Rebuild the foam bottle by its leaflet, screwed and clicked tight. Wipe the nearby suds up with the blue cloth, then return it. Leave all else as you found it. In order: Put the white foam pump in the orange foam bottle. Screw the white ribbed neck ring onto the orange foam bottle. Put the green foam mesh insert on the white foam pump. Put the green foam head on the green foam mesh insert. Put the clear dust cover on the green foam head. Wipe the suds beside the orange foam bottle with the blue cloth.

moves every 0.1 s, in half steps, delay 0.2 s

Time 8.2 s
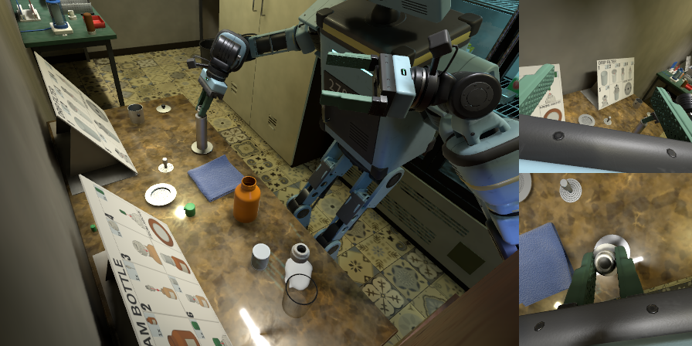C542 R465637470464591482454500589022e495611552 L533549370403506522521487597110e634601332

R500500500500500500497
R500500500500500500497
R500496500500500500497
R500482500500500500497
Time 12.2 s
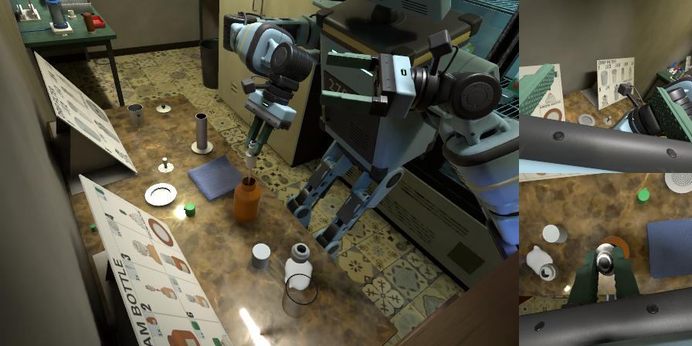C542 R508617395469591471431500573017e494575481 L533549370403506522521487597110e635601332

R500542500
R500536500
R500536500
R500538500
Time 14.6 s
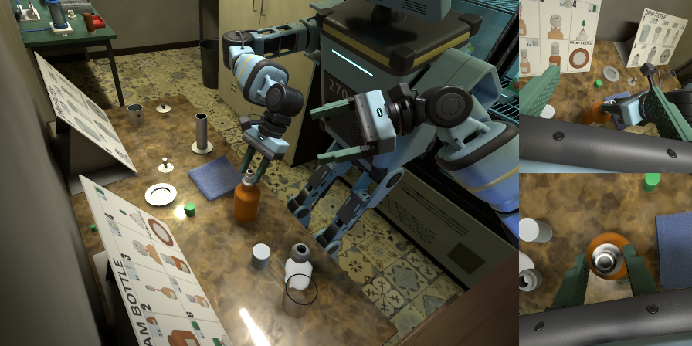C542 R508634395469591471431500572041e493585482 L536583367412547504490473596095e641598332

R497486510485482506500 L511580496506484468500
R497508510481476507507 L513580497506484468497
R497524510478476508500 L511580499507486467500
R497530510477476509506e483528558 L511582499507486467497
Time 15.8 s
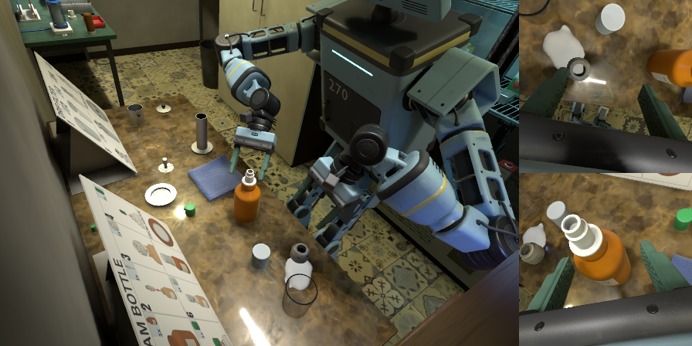C542 R507644403485561422404510526082e486601517 L544637365468595495441484579076e625613335

R500532516477476509500e519550555 L513574500507484470500e478520511
R500532516477474509507e523552553 L513568500506486471500e479506503
R499530517478474508500e523544548 L510552500505490478500e482504503
R499528517478476508504e521536538 L508538499504492483500e488508505
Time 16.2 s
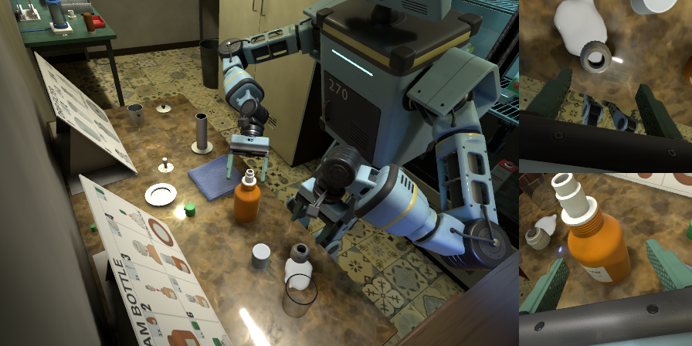C542 R507651406498546411400506505095e489611528 L546653365491600498429495571073e620617337

R500524516482480506500e517526527 L506524499502494488500
R501518511486484504500e510516516 L503512500
R501514508490490502500e506508508 L500506500501500498500
R502508504493496502500e503504503
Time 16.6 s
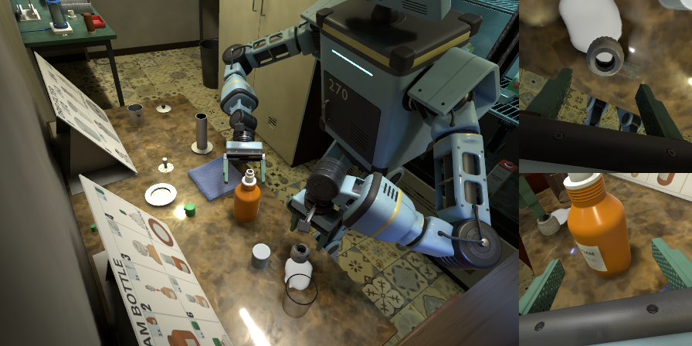C542 R507657410512533406401501488099e493617535 L547659365500600500426500567073e618618338

Re502502501
hold
hold
hold
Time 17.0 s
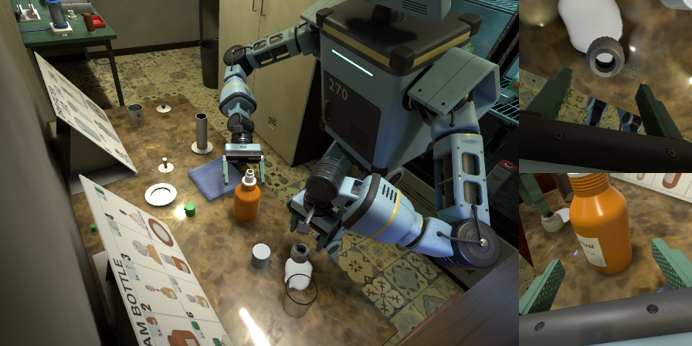C542 R507658410512531406401500487099e493617535 L547659365500600500426500568073e618618338

R503502484 L495514488499500502495
R506506468500498500497 L489528478499498502492
R507512457e505518460 L493538484
R507512451500500500495e509524455 L496540492500500500500
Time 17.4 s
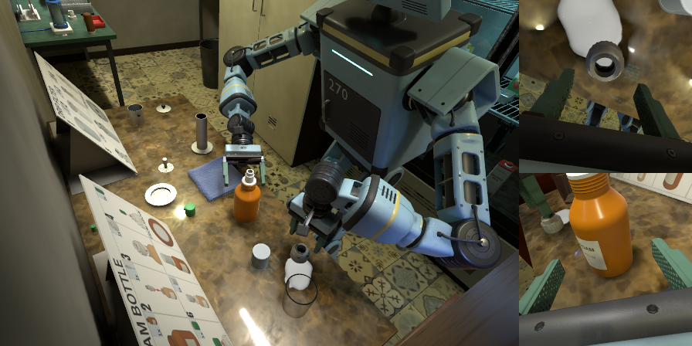C542 R508658405513531406401500486096e493618532 L546663362500600500426500567065e619619339

R507514451e510522454 L500540497
R504514454500502500497e511518455 L500534500500500500460
R504514461e511516462 L500520500499500502460
R504510470e509514471 L500506500500500500460
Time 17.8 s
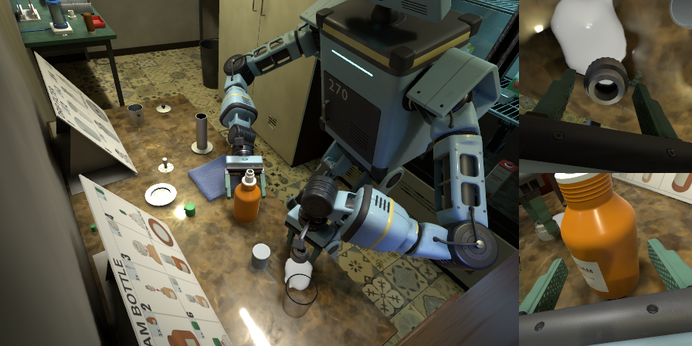C542 R509661396513531406401500487088e495622522 L546671362500600500426500567051e619621340

R503506484e506508484 L500504500500500500490
Re503502497 L500504500500500500490
L502504501500500500490
R500502500500500500470
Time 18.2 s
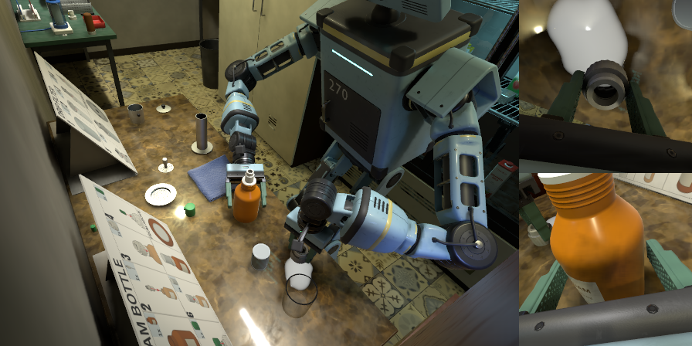C542 R510663392512531406401500487088e496624518 L545671362500600500426500567048e620621340

hold
hold
hold
hold
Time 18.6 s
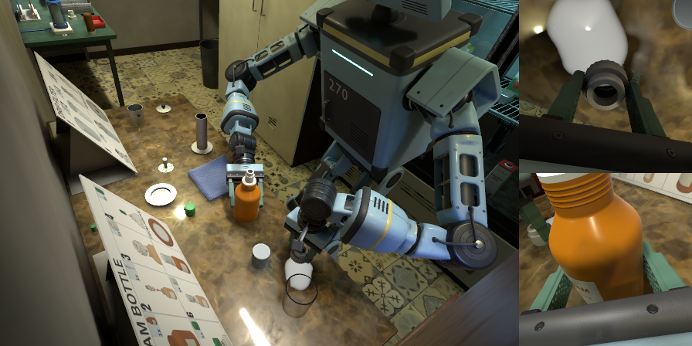C542 R510663392512531406401500487068e496624518 L545671362500600500426500567048e620621340

hold
hold
L502486501
L499466504
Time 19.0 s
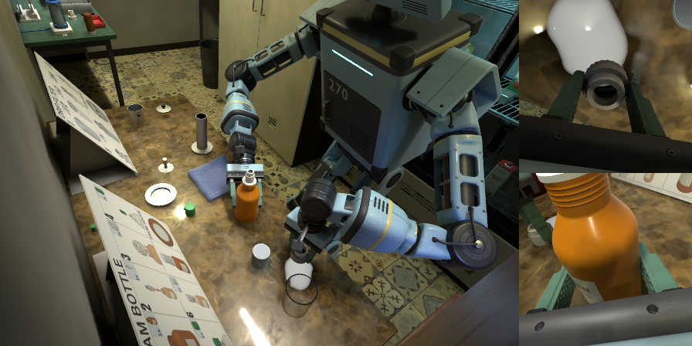C542 R510663392512531406401500487065e496624518 L545671362500600500426500567048e620621340

L487444513500494500500
L477430525500488500500e458482494
L468424538500482500500e442464488
L466424544501480498500e432450488
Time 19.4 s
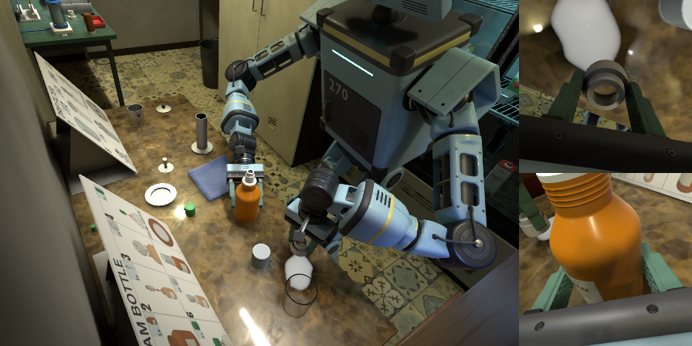C542 R510663392512531406401500487069e496624518 L543660365499600500423500564048e615619339

L463424547501478498500e428442490
L462424549500478500500e427436494
L462426549500478500500e430430499
L460424548501478498500e432422503
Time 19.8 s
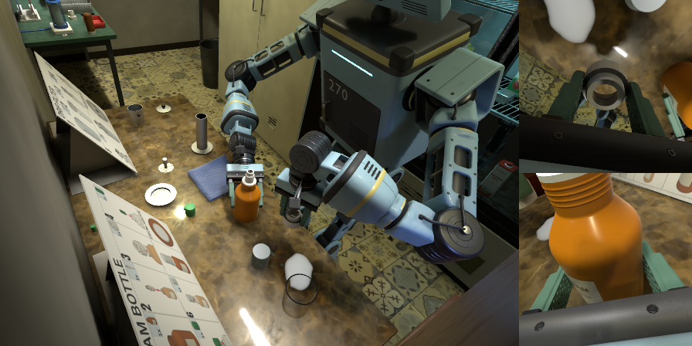C542 R510663392512531406401500487070e496624518 L535643375500600499413500550048e599607336

L459428549501478498500e433418509
L459434552500478500500e435420516
L456448557500478500500e437434526
L454468558500478500500e439450533
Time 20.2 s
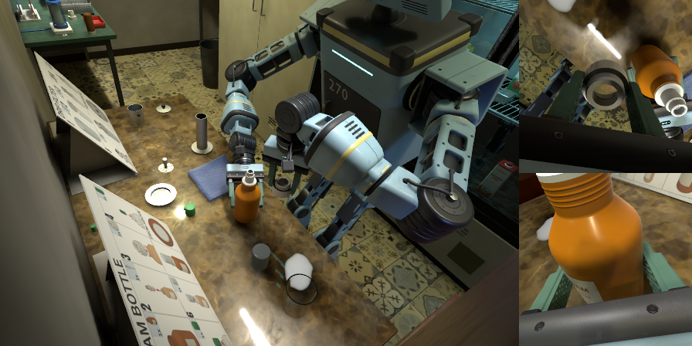C542 R510663392512531406401500487071e496624518 L526627386501600500406501534048e584589339

L463486547500484500500e454464527
L474496531502490501500e472482518
L487498515
hold
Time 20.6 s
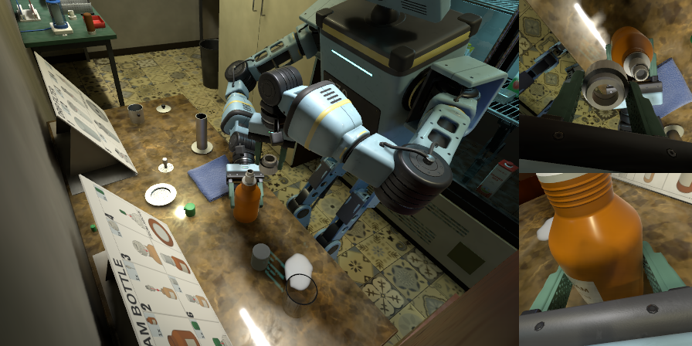C542 R510663392512531406401500487071e496624518 L518623396501600500402501522048e574581345

hold
L483502496
L465504495
L458506494
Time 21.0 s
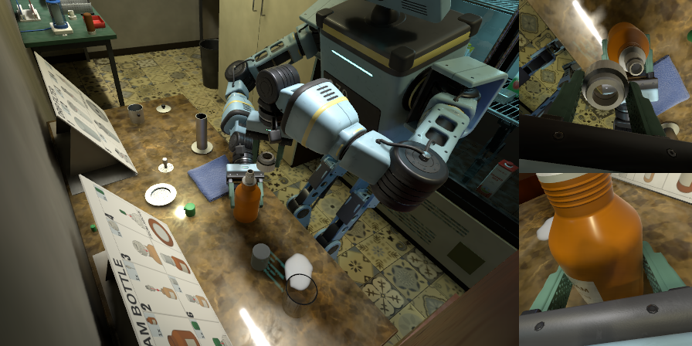C542 R510663392512531406401500487071e496624518 L515623396500600500402500522048e573581345

L455512494
L473522495499500502500
L491532498
L500534500
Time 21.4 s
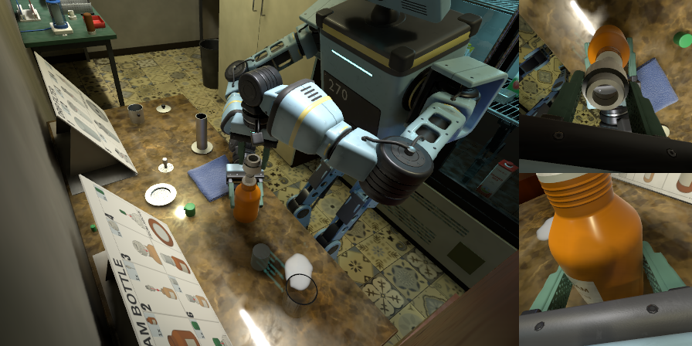C542 R510663392512531406401500487071e496624518 L508626395500600500402500522048e568582349

L500532500
L500526500
L500524500
L500522500
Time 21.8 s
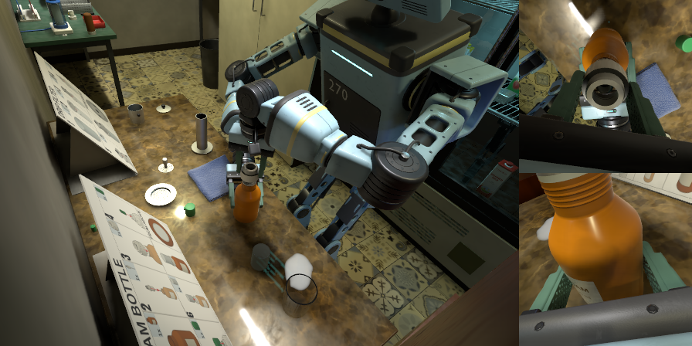C542 R510663392512531406401500487071e496624518 L508633395500600500402500522048e569585349

L500520500
L502520501
L502518501
L500510500
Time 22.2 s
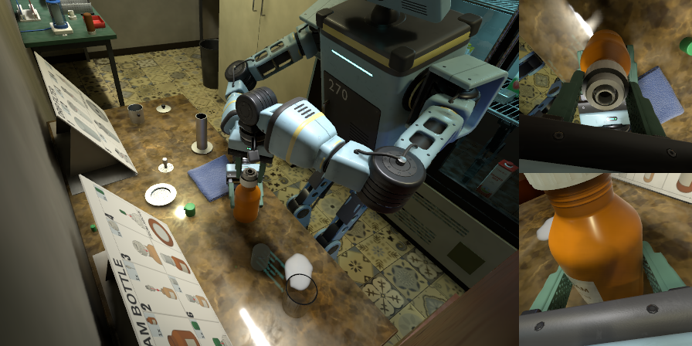C542 R510663392512530406401500487071e496624518 L508637395500600500402500522048e569588349

hold
hold
L499502502500518500500
L499502502500548500500
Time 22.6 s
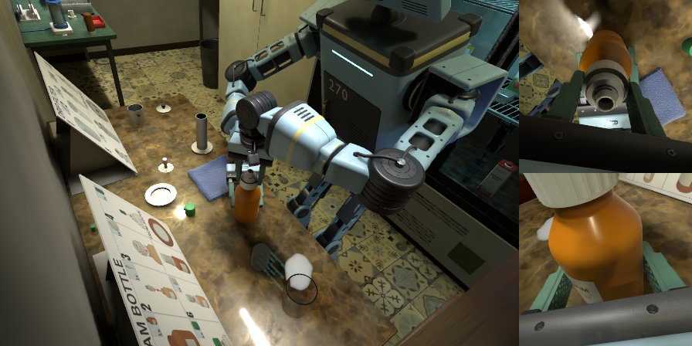C542 R510663392512530406401500487071e496624518 L508638395500600500402500522048e569588349

L502502501500570500500
L502500501503578500500
L500500500503578500500
L499500502500578500500
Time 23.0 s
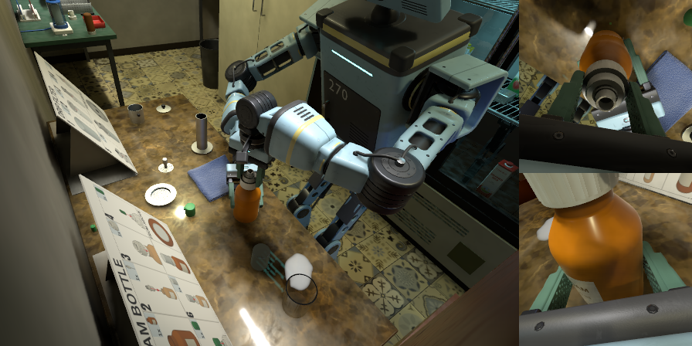C542 R510663392512531406401500487071e496624518 L508638395500600500422500563048e569588349

L500500503500578500500
L502500501503578500500
L500500500503576500500
L500500500503576500500
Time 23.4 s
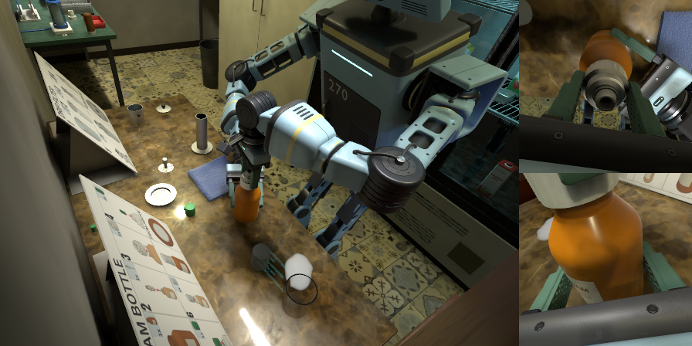C542 R510663392512531406401500487071e496624518 L508639395500600499471501596048e569587349

L502500501503576500500
R500500500500500500500 L502500501503578500500
L502500501501578498500
L500500503501576498500
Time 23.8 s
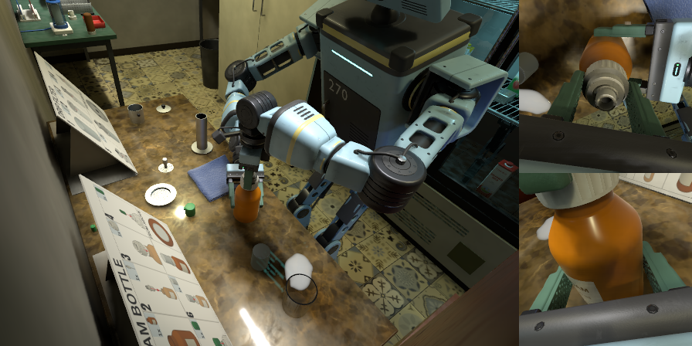C542 R510663392512531406401500487071e496624518 L508639395500600499529501596048e569587349

L502502501503576500500
L502502501503578500500
L500500500503578497500
L500500500503576497500
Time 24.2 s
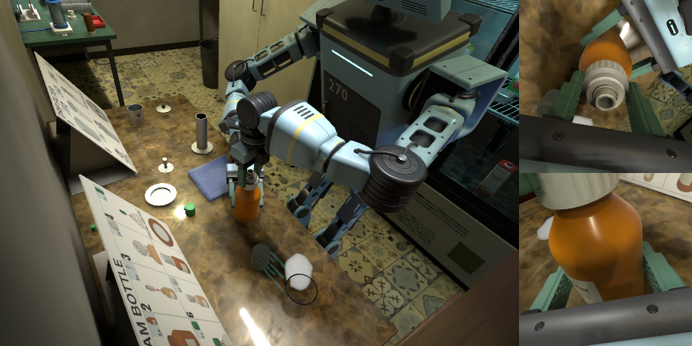C542 R510663392512531406401500487071e496624518 L508639395499600499577501563048e569586348

L502500501501576498500
L503500500501576498500
L503500500501578498500
L502500501503576497500
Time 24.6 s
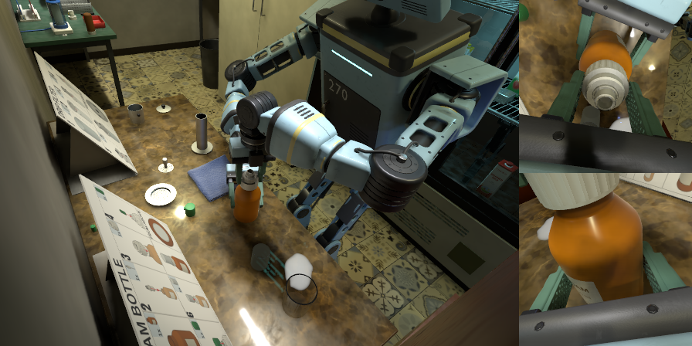C542 R510663392512531406401500487071e496624518 L508639395499600499600501510048e569586348

L500500500503576497500
L500500500500578497500
L500500500500578497500
L501500498501576498500
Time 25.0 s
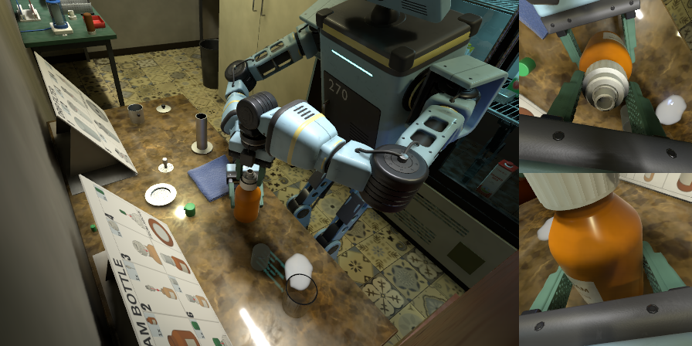C542 R510663392512531406401501487071e496624518 L508639395499600500588501453048e569585348

L501500498501576498500
L501502498498578499500
L500502500498578499500
L500500500500576500500
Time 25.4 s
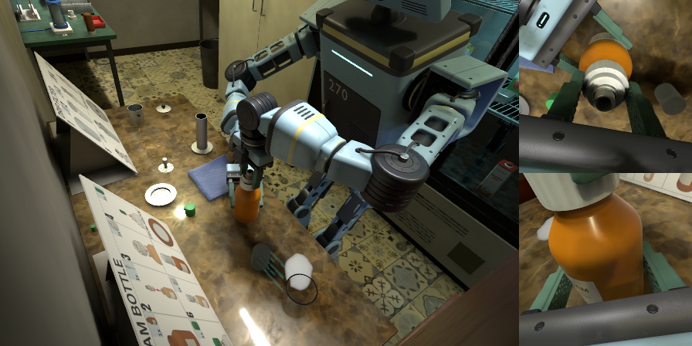C542 R510663392512531406401500487071e496624518 L508639395499600500547500412048e570585348

L500500500500576500500
L500500500500566500500
L500500500498536499500
hold
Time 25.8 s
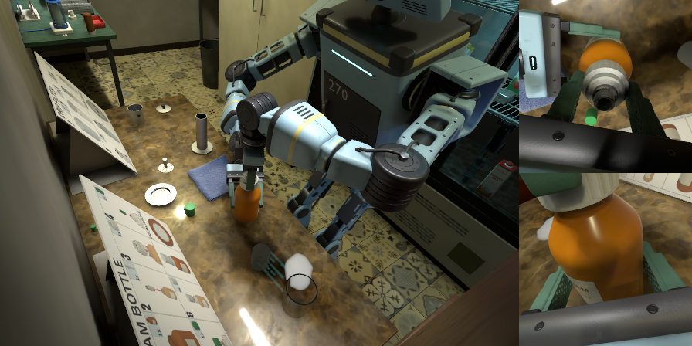C542 R510663392512531406401500487071e496624518 L508639395500600500493500400048e570585348

hold
L500500500500500500512
hold
hold
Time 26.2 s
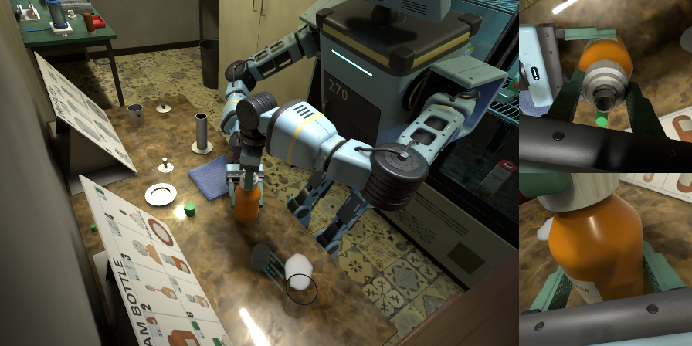C542 R510663392512531406401500487071e496624518 L508639395500600500489500401054e569585348

hold
L500500500500496500500
L500500500500464500500
L500500500500426500500
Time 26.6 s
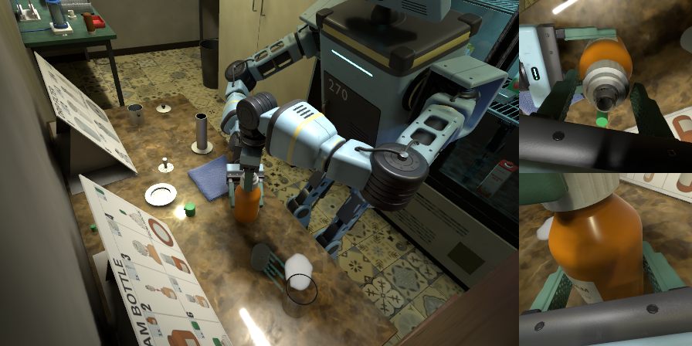C542 R510663392512531406401500487071e496624518 L508639395500600500490500401060e569585348

L500500500498406499500
L500498500498402499500
L500498500500400500500
L500500500500400500500
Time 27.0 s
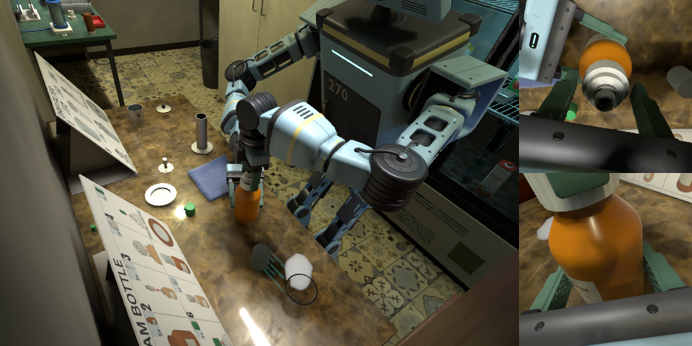C542 R510663392512531406401500487071e496624518 L508639395500600500552500415060e569586349

L500500500500400500500e500498500
L499500502499402502500
L500498500497402500500
L502500501498402499500
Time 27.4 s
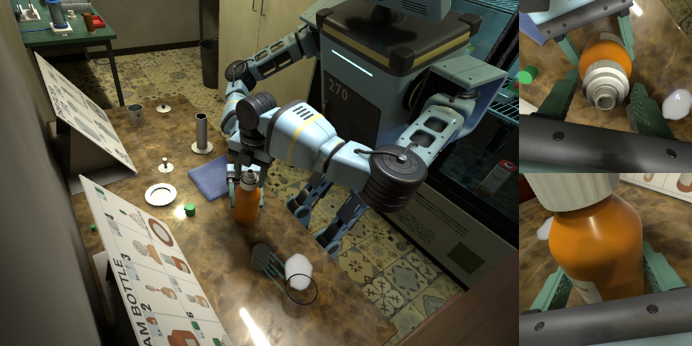C542 R510663392512531406401500487071e496624518 L508639395500600500597500474060e569586349

L500500500500400500500
L500500500500400500500
L500500500500400500500
L500500500500402500500
